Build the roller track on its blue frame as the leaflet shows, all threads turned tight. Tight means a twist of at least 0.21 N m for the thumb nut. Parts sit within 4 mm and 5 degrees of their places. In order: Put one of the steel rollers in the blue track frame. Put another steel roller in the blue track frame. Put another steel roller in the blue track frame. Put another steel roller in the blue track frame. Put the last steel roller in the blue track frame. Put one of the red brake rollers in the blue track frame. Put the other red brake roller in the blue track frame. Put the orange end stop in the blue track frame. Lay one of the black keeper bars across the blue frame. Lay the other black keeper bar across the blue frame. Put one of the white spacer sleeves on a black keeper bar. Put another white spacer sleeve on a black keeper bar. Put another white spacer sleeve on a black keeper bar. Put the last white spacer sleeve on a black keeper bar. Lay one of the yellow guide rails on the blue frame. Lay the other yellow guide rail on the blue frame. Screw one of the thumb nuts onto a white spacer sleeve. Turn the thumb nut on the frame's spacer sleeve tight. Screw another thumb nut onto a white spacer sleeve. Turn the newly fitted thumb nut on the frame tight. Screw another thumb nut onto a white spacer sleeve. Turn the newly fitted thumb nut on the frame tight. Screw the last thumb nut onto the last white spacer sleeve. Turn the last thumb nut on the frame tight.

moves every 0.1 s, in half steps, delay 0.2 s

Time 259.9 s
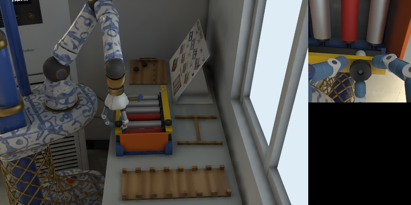C534 R464737558501600500490500401041t500472646i526515646m477514646e441632625

R502500499499392498500
R500498500499392498500
R500498500498390501500
R500498500498390501500
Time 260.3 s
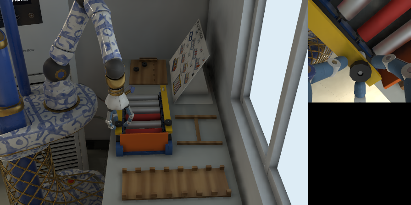C534 R464737558501600500564499423040t500472646i524514646m476514647e432626616

R502498499500392500500
R500498500500392500500e478490473
R500500500500390500500
R500500500499390498500
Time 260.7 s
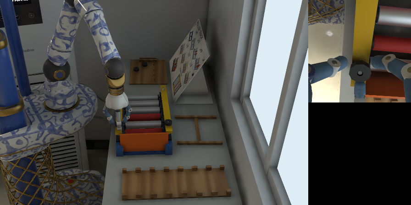C534 R464737558501600500598499482040t500472646i524514646m476514646e425623609

R500500500499392498500
R500498500498398501500
R500500500498434501500
R500500500
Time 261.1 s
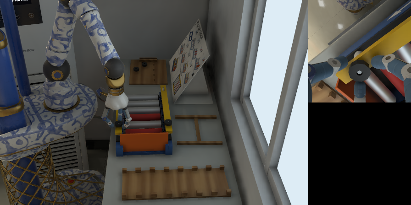C534 R464737558501600500582499557040t500472646i524514646m476514646e422621605

hold
hold
Rt500502500i498499500m502498500
R499500498500502500500t500507500i493496500m507496500
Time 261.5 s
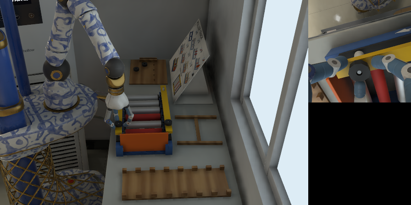C534 R464737558501600500570500572040t500472646i524514646m476514646e421621604

R500500500500506500500i495498500m504497500
R500500500500510500500t500506498i492495497m508495497
R500500500500520500500t500513494i483490491m518490490
R500500500500536500500t500516493i480489489m521488488
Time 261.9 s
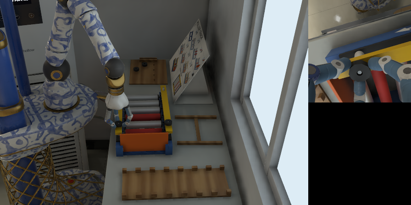C534 R464737558501600499573500568027t500478646i518510646m481511646e421621604

R500498500502566499500t500514493m519488489e512504514
R500498500502592499500
R501498502501604502500
R500498500501608502500
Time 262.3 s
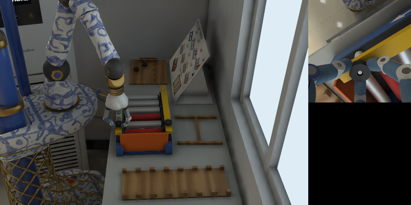C534 R464737558501600500595499532025t500479645i518509645m483511645e424622607

R500498500500608500500
R498498501500608500500i480493490m516486490e524510530
R498500501502608499500
R500500500500610500500t500514493i478493488m517484488
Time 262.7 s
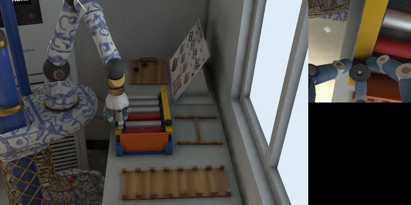C534 R464737558501600500585499448025t500480645i519507645m484513645e428624612

R498498501500608500500t500513494i479495489m515484489e538524543
R498498501500608500500t500515493i475495487m517481487
R498500501502610499500t500517492i472495485m519479485
R497500499503606501500t500519490i469495482m521475482
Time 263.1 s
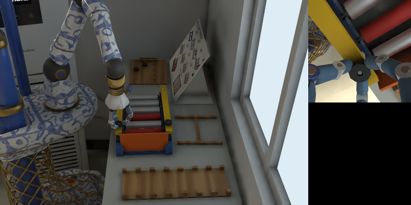C534 R464737558501600499524499403024t500481644i519505645m486515645e436628620

R497500499501580502500m520474482e537532532
R500500500500500500500i467498483m518473483
Ri467500483m517471483
hold
